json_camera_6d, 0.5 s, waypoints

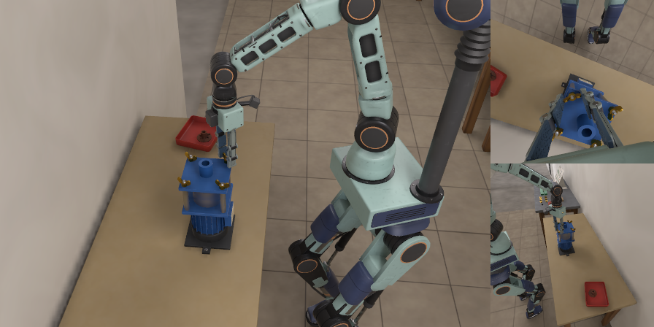R -52 -24 1443, 1 74 67, 51 57 -64, 40. Base. Camera 1212, 0 -75 -66
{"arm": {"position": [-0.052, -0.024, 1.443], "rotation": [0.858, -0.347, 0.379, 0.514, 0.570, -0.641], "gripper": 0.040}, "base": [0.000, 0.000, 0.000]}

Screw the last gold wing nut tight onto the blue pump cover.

{"arm": {"position": [-0.052, -0.024, 1.441], "rotation": [0.930, -0.248, 0.271, 0.367, 0.619, -0.694], "gripper": 0.053}, "base": [0.000, 0.000, 0.000]}
